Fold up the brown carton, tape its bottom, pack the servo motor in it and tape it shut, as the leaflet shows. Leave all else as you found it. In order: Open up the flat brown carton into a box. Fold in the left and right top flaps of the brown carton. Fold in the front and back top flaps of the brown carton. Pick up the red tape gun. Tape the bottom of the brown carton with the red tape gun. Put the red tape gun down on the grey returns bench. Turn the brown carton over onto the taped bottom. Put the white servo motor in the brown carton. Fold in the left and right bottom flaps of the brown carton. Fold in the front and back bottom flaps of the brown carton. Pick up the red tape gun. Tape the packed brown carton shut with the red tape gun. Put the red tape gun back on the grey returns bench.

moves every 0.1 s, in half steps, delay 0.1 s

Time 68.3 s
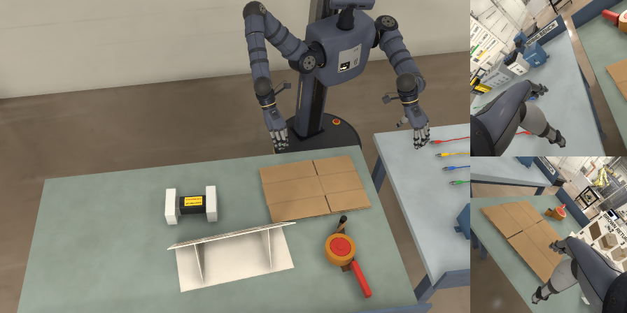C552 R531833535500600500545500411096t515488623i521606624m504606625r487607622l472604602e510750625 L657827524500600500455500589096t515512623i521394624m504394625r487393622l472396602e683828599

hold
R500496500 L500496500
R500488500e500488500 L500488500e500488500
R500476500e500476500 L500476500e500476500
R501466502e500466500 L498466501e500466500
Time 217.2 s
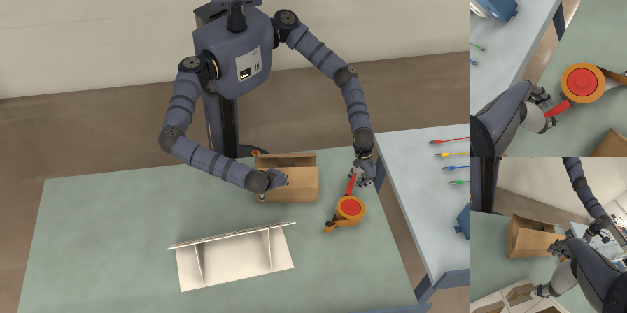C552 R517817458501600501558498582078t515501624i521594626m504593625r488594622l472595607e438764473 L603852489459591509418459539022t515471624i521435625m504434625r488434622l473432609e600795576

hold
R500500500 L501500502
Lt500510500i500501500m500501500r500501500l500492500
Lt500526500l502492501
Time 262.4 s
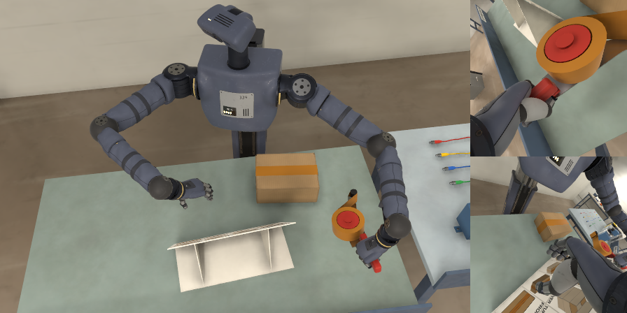C552 R452816449502600501579498561065t515507625i521587625m504587625r488587622l472588609e381763487 L600837402536593499593464505000t540426592i519465576m505467574r489469574l480470577e612784478

hold
hold
hold
B500500500
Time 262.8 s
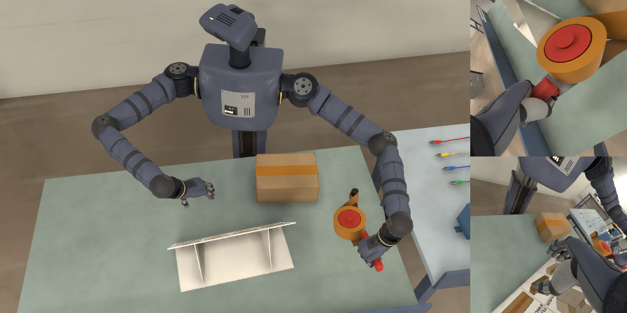C552 R452815450502600501579498562065t515507625i521587625m504587625r488587622l472588609e381762487 L601837403536593499593464506000t540426592i519465576m505467574r489469574l480470577e613784479

hold
hold
hold
hold
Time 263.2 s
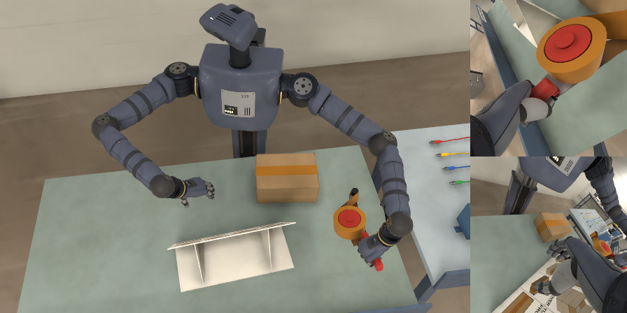C552 R453815450501600501579498562065t515507625i521587625m504587625r488587622l472588609e381762487 L601837403536593499593464506000t540426592i519465576m505467574r489469574l480470577e613784479

hold
hold
hold
L491542492
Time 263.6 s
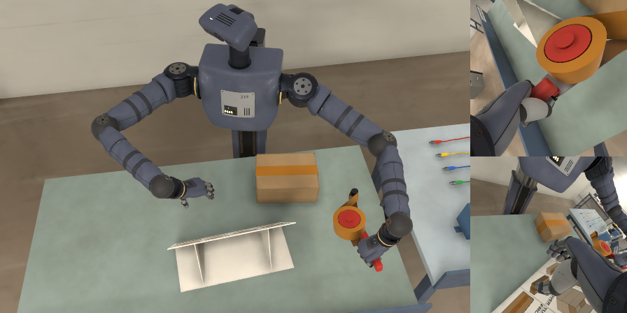C552 R453815450501600501579498562065t515507625i521587625m504587625r488587622l472588609e381762487 L601837403536593499593464506000t540426592i519465576m505467574r489469574l480470577e613784479

L482588484503502500500
L475606482503504500500
L477602480501504502500
L480594485
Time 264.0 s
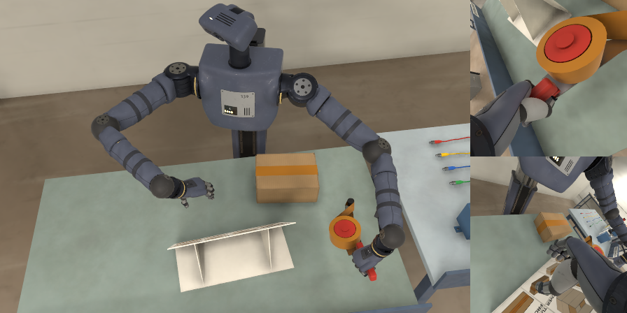C552 R453815450501600501579498562065t515507625i521587625m504587625r488587622l472588609e381762487 L598852400536593499593464504000t540426592i519465576m505467574r489469574l480470577e607790475

L485580491503502500500
L492562496
L497544500501502502500
L500522503
